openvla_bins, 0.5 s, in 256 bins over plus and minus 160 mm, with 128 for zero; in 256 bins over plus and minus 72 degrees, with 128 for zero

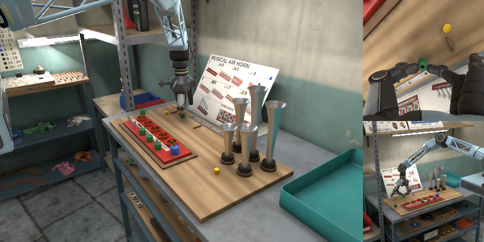R 6 -42 1214, 4 91 42, 10 -42 90, 17, tips 0 -23 157, 30 113 166, 0 17 160, -30 111 167. Base. Camera 523, -4 -91 -42

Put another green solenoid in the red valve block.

76 108 84 128 128 128 3 128 131 128 128 119 134 128 125 127 128 118 133 128 128 128
